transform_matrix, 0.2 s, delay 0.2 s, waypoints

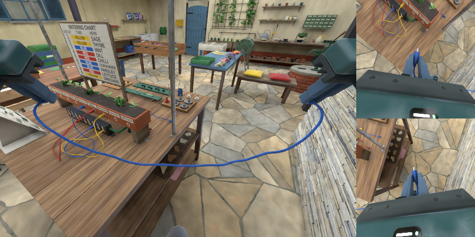R 389 -290 442, 49 0 -87, 0 -100 0, 13. L 393 291 440, 50 0 -87, -1 -100 0, 13. Base. Head 0 35. Camera 117 0 578, 82 0 -58, 0 -100 0
right matrix: 0.869 -0.003 0.495 0.389 -0.001 -1.000 -0.005 -0.290 0.495 0.004 -0.869 0.442; gripper: 0.013
left matrix: 0.866 -0.006 0.499 0.393 -0.007 -1.000 0.001 0.291 0.499 -0.004 -0.866 0.440; gripper: 0.013
base: 0.000 0.000 0.000
head: -0.002 0.618

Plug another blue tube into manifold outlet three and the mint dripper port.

right matrix: 0.869 -0.003 0.494 0.389 -0.001 -1.000 -0.005 -0.290 0.495 0.004 -0.869 0.442; gripper: 0.000
left matrix: 0.869 -0.004 0.495 0.393 -0.006 -1.000 0.002 0.291 0.494 -0.005 -0.869 0.440; gripper: 0.000
base: -0.048 0.107 -0.138
head: -0.018 0.612
